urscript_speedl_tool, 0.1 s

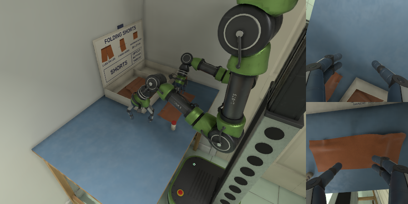R 185 735 938, 0 100 0, 52 0 85, 70, tips 0 -45 145, 12 43 146, -12 43 147. L -48 660 649, 0 100 -1, -99 0 11, 70, tips 0 45 146, 12 -43 147, -12 -43 147. Base. Camera 822, 1 65 76, 100 -2 0

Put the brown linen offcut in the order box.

speedl(in_tool([0.009, 0.000, 0.049, 0.00, 0.00, 0.00]), a=5) # right
rq_move(112) # right
set_thumb([0.000, 0.000, 0.000]) # right
set_index([0.000, 0.000, 0.000]) # right
set_middle([0.000, 0.000, 0.000]) # right
speedl(in_tool([0.000, 0.000, 0.000, 0.00, 0.00, 0.00]), a=5) # left
rq_move(113) # left
set_thumb([0.000, 0.000, 0.000]) # left
set_index([0.000, 0.000, 0.000]) # left
set_middle([0.000, 0.000, 0.000]) # left
set_base([0.000, 0.000, 0.00])
